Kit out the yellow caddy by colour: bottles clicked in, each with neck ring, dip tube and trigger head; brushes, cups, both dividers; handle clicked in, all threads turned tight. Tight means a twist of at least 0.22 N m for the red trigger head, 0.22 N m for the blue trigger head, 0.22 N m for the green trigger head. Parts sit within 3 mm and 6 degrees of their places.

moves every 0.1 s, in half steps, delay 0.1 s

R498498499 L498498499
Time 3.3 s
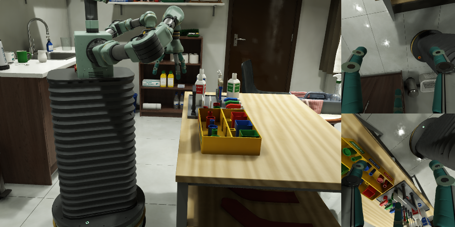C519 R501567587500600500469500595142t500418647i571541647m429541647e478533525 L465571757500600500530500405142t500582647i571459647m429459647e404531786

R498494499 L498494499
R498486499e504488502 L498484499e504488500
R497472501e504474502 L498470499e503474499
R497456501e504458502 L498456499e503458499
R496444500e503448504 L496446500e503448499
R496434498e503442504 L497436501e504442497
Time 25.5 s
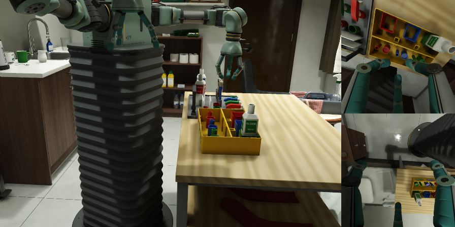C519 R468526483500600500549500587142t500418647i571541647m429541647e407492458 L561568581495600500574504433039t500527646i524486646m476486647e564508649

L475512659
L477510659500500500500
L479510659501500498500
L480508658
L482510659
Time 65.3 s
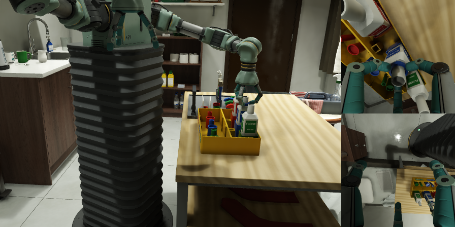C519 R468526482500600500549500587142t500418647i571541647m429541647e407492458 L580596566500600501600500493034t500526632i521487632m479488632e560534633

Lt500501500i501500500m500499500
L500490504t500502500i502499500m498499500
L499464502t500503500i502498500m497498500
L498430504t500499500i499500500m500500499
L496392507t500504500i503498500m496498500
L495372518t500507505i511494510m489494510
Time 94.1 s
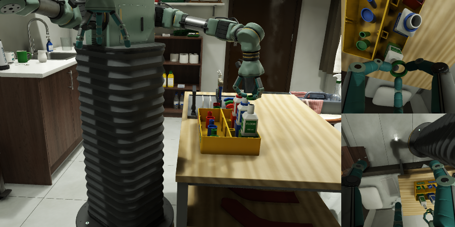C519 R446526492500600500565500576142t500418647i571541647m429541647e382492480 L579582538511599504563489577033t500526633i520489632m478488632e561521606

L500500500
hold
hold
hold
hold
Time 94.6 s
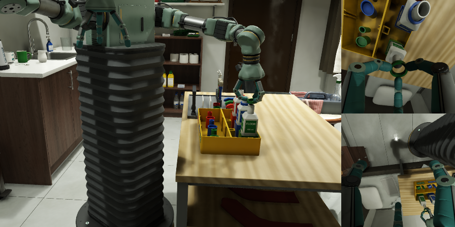C519 R446526493500600500565500576142t500418647i571541647m429541647e382492480 L579584535512599504563490577033t500526633i520489632m478488632e560521603

L500496504
L502496505
hold
hold
Lt500489493i489507494m512508493
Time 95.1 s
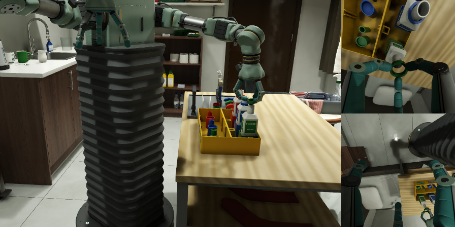C519 R446526493500600500565500576142t500418647i571541647m429541647e382492480 L579584535512599504563490577033t500526633i520489632m478488632e560520603

hold
hold
L498500504498500504500
L498502504493500508500
L499506506492500511500
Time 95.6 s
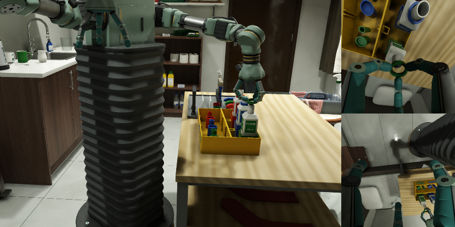C519 R446526493500600500565500576142t500418647i571541647m429541647e382492480 L579584535512599504563490577033t500525632i520488633m478488633e560520603

L499506506492500511500
hold
L498504504498500504500
L499512502
L499526502
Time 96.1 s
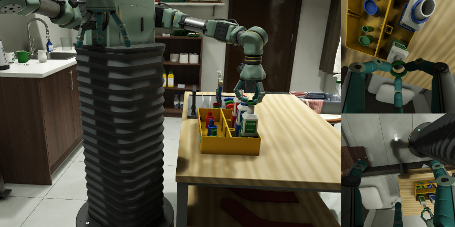C519 R446526493500600500565500576142t500418647i571541647m429541647e382492480 L579585536505600499564497577033t500525632i520488633m478488633e561523606

L498538504
L498542504
L498542504
L499532502
L500518504
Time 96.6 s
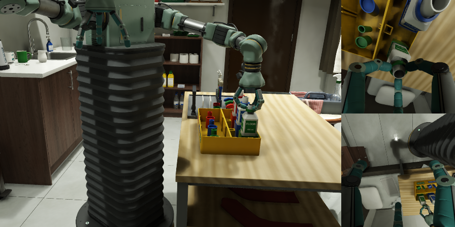C519 R446526493500600500565500576142t500418647i571541647m429541647e382492480 L579593535505600499564497577033t500525632i520488633m478488633e559527605

L498506504
hold
hold
hold
L501508503
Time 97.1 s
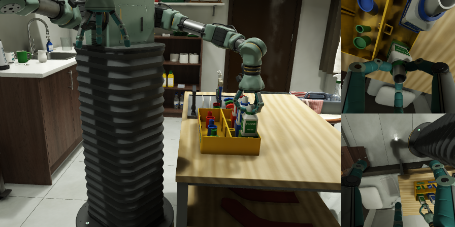C519 R446526493500600500565500576142t500418647i571541647m429541647e382492480 L579595535505600499564498577033t500525632i521489632m478489633e559529604

L502512505
L502518505
L502522505
hold
L500520504t500491496i487507493m513507493
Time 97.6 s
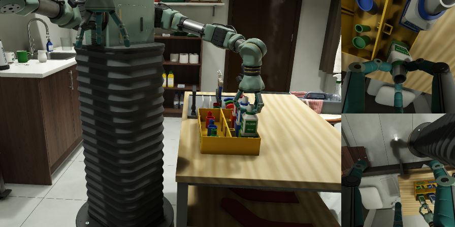C519 R446526493500600500565500576142t500418647i571541647m429541647e382492480 L579595535505600499564498577034t500526632i521488632m478488632e559529604

hold
hold
hold
hold
hold
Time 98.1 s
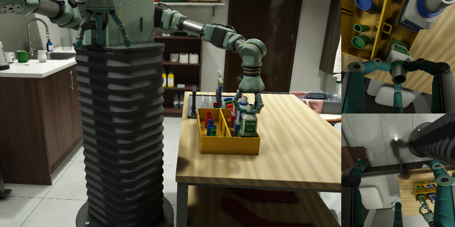C519 R446526493500600500565500576142t500418647i571541647m429541647e382492480 L579596535505600499564497577034t500526631i522488632m480488631e558529604

L500522504
L503526504
hold
L503526504
hold
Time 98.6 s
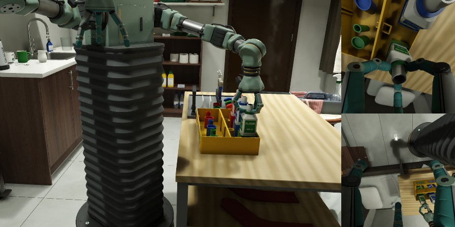C519 R446526493500600500565500576142t500418647i571541647m429541647e382492480 L579596536506600499564497577034t500527631i522488632m480488631e558529604

hold
hold
L503516504t500492498i489506495m508505496
L503510504t500497500i496502499m503502499
L503504504t500501500i501500500m499500500
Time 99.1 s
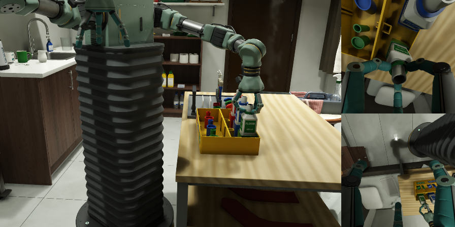C519 R446526493500600500565500576142t500418647i571541647m429541647e382492480 L579596535505600499564497577034t500527631i523488632m480488631e558529604

L503500504t500502500i502499500m498499500
L503496504t500504500i503498500m497498500
L500488504t500503501m497498501
L497468505
L497450505t500499500
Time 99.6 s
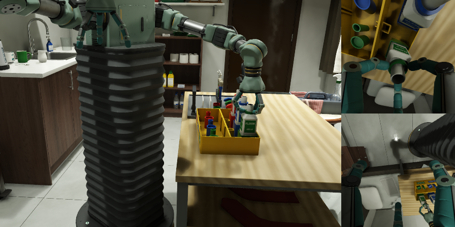C519 R446526492500600500565500576142t500418647i571541647m429541647e382492480 L579596535505600499564497577041t500531631i526486632m478486631e559529604

L497438505t500499500i501499500m498499500
L498440504t500500501m497499501
L498458504m497499501
L501478503t500501501i500499501m497499501
hold
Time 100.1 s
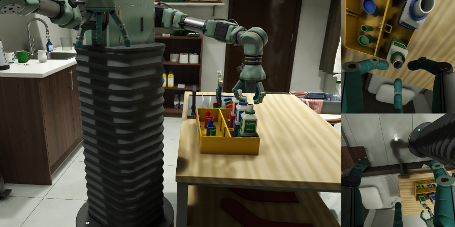C519 R446526493500600500565500576142t500418647i571541647m429541647e382492480 L579585535505600499564497577044t500530632i527486632m475485632e561523605

hold
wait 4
L499498506
hold
hold
hold
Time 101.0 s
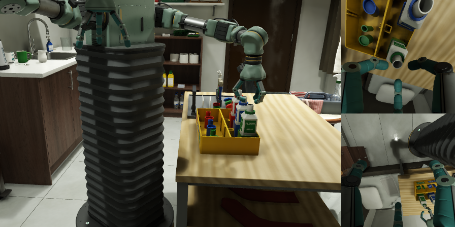C519 R446526493500600500565500576142t500418647i571541647m429541647e382492480 L579585536505600499564497577046t500531632i527485633m473485632e561522606

hold
Lt500502503i502499502m498499503
Lt500512510i511493509m489493510
Lt500526514i527484515m473484515
Lt500538512i535479512m465480512
Lt500534505i531482504m469482504
Lt500525500i519489499m481489499
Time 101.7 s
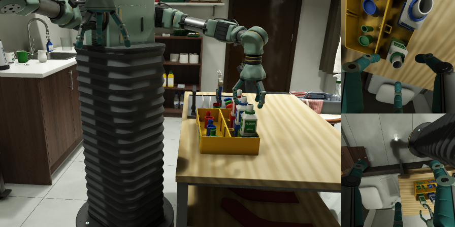C519 R446526493500600500565500576142t500418647i571541647m429541647e382492480 L579585536505600499564497577102t500557647i552470648m448470648e561522606

Lt500512498
hold
hold
L498490520t500489500i493504500m507504500
L499484536t500487500i489506500m510506500
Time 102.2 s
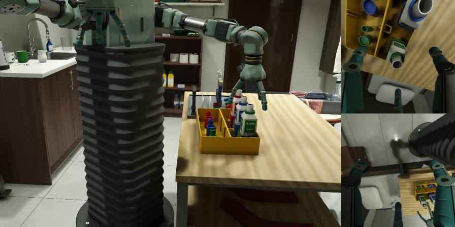C519 R446526493500600500565500576142t500418647i571541647m429541647e382492480 L579585536505600499564497577142t500581647i571459647m429459647e561522606

L499478552t500489499m509505499
L499480561t500494499i492505499m508505499
L497482572t500495500i492505500m509506500
L496486582501500503500t500495500i491505499m510506500
L497488589t500495500i491506500m510506500
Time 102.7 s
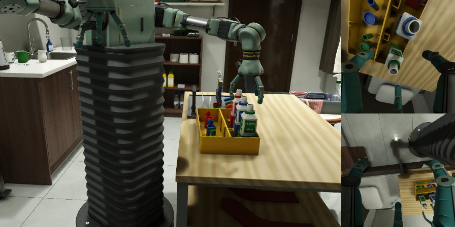C519 R446526493500600500565500576142t500418647i571541647m429541647e382492480 L579582545505600499564497577115t500566647i557467647m443467647e566521616

L497490594t500494500i490506500m510506500
L497492597t500493500i490506500m510506500
L497492597t500492500i490506500m510506500
L497494598t500492500i490506500m510506500
L497494598t500492500i490506500m511506500
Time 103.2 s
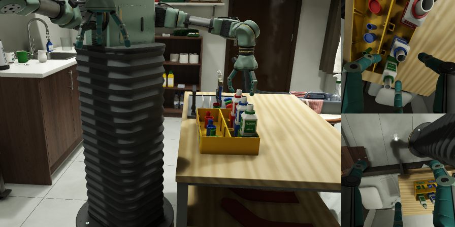C519 R446526493500600500565500576142t500418647i571541647m429541647e382492480 L578580565505600499564498577085t500556647i542476647m459476647e571521636

L497494601501500503500t500492500i489506500m511506500
L498494599t500489500i489506500m511506500
L498496599t500488500i489506500m511506500
L497498598t500488500i489506500m511506500
L496496600t500488500i495503500m505503500
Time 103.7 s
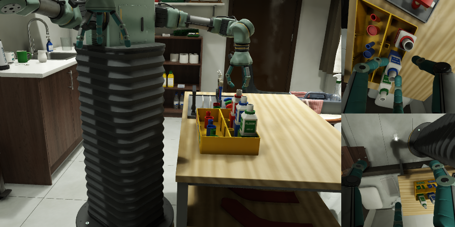C519 R446526493500600500565500576142t500418647i571541647m429541647e382492480 L577579586504600499564498577051t500540647i526485647m475485647e571520657

L496496600t500488500i495503500m504503500
L496496600t500488500i497502500
L497498598t500497499i493504498m507504498
L497498598501500503500t500497500i498501500m501500500
L497498598t500496499i496502498m504502498
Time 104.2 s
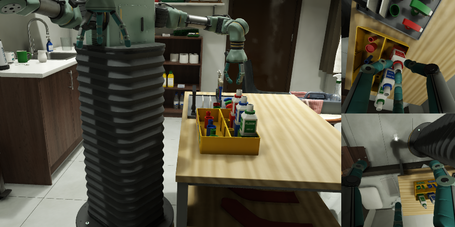C519 R446526493500600500565500576142t500418647i571541647m429541647e382492480 L577579607504600499564498577027t500523647i518490647m482490647e567518678

L497498598t500490497i490506495m510505495
L497498598t500499500i499500500m501500500
L497498598t500501501i504497502m495497502
L497498598t500503502i507496503m493496503
L497498598
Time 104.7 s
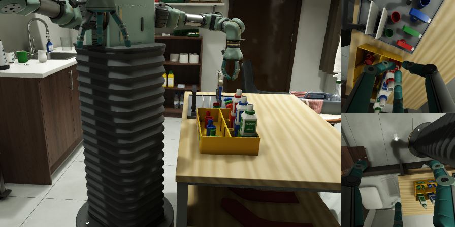C519 R446526493500600500565500576142t500418647i571541647m429541647e382492480 L576579628502600500564499577018t500520646i514492645m486492645e558514697

L495498597
L495498597
L495498597501500503500
L497498598
L497498598
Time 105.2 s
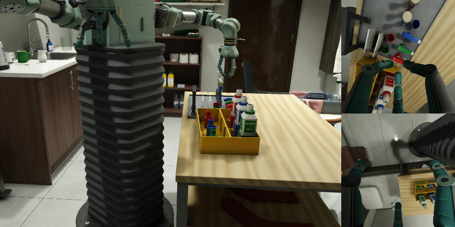C519 R446526493500600500565500576142t500418647i571541647m429541647e382492480 L575579649502600500564499577025t500520647i518490647m483490647e546508713

L497498598
L497498598
L495498597
L495498597
L495498597e443478533
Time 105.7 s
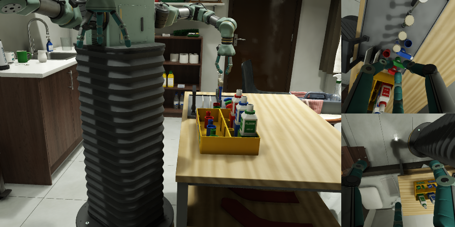C519 R446526493500600500565500576142t500418647i571541647m429541647e382492480 L575579670501600500564500577025t500520647i518490647m483490647e532500724

L497498598
L497498598
L496498596
L495498588502500501500
L495498577
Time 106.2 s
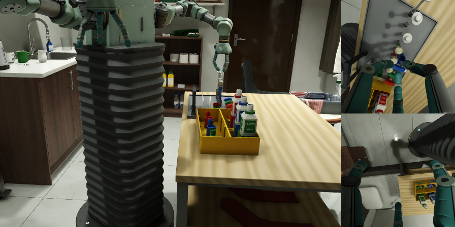C519 R446526493500600500565500576142t500418647i571541647m429541647e382492480 L574579692501600500564500577025t500520647i518490647m483490647e520495730

L496498566
L497498555
L497496539
L498496520500500500500
hold
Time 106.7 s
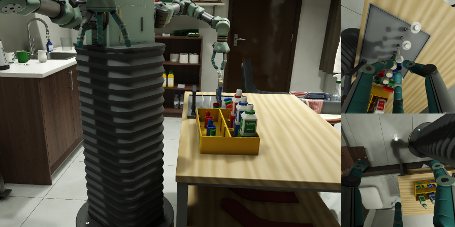C519 R446526493500600500565500576142t500418647i571541647m429541647e382492480 L574579706500600500564500577025t500520647i518490647m483490647e514493732

hold
hold
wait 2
L495498497
hold
hold
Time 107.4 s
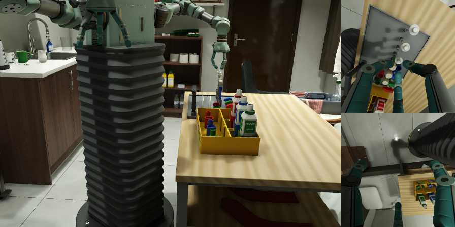C519 R447526493500600500565500576142t500418647i571541647m429541647e382492480 L574579706500600500564500577025t500520647i518490647m483490647e514493732

hold
L501512498
L504526497e513518498
L504540497
L500540500t500495500i497502500m503502500
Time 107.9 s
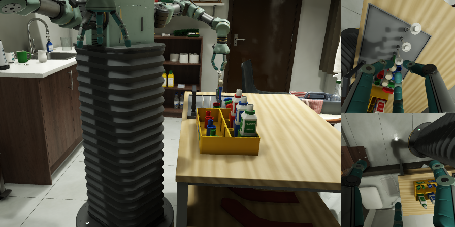C519 R446526493500600500565500576142t500418647i571541647m429541647e382492480 L574582706500600500564500577025t500520647i518490647m483490647e515493732

L499528502i496502500m504503500
L497514501500500500500t500495500i496503500m504503500
Lt500495500i496503500m504503500
Lt500495500i496503500m505502500
Lt500495500i495502500m505502500
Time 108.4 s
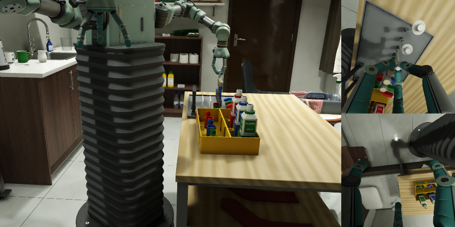C519 R447526493500600500565500576142t500418647i571541647m429541647e382492480 L574587706500600500564500577013t500514647i513493647m487493647e517496731

Lt500494500i495503500m505503500
Lt500497499i496502498m504503498
Lt500494496i492505495m508505494
Lt500493495i490506493m510506493
L499494502i491505494
